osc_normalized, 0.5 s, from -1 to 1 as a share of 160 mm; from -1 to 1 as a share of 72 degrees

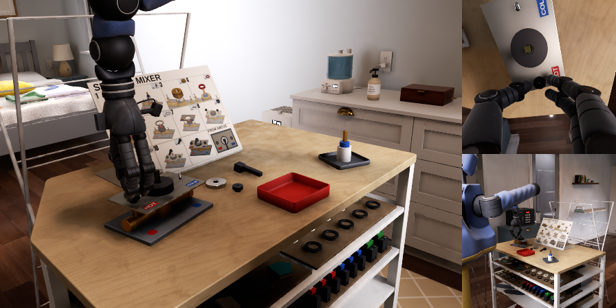R 793 179 104, -2 1 -100, -92 39 2, 26, tips 0 -25 176, 15 23 178, -15 23 178. Camera 233 694 420, 50 -80 -33, -85 -52 -4

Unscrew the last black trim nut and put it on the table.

[-0.007, -0.010, 0.000, 0.002, 0.000, -0.738, 0.66, 0.000, 0.000, 0.000, 0.000, 0.000, 0.000, 0.000, 0.000, 0.000]
